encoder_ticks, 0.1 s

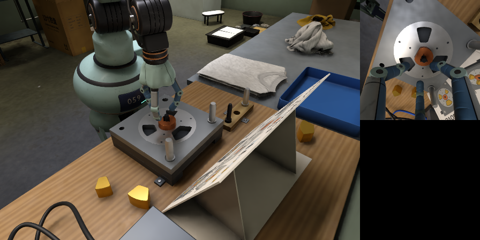R joints 14 10 129 4 33 -26, 333 -84 140, 0 1 -100, 99 14 0, 48, tips 0 -33 146, 27 16 147, -28 16 147. Torso joints 272. Base. Camera 775 -408 533, -58 52 -62, 68 73 -3
2208,2162,3519,2098,2425,1753,48,0,-33,146,27,16,147,-28,16,147,272,0,0,2048

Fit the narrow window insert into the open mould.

2270,2204,3491,2110,2413,1822,49,0,-33,146,27,16,147,-27,16,147,271,0,0,2048
